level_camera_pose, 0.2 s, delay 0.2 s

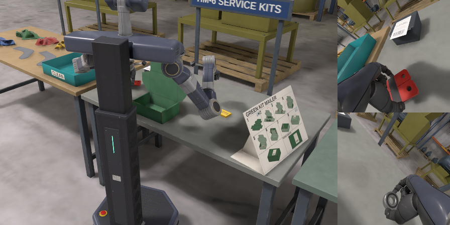R 248 824 1818, 3 100 8, 33 -9 94, 25, tips 15 19 124, 15 74 125, 6 45 63, -10 43 56, -22 42 51. L -251 920 2084, 0 100 0, 2 0 -100, 46, tips 15 -6 124, 15 -88 125, 6 -45 62, -10 -43 56, -22 -41 51. Base. Camera 965, 0 49 87, 100 0 0
R562706704503600508533491594025t500500500i500500500m500500500r500500500l500500500 L437730771500600500502500400046t500500500i500500500m500500500r500500500l500500500 B500500500

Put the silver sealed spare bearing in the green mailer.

R562706704503600508533491594010t501518496i502482496 L435728768500600500500500400031t502476498i502523498r499500500
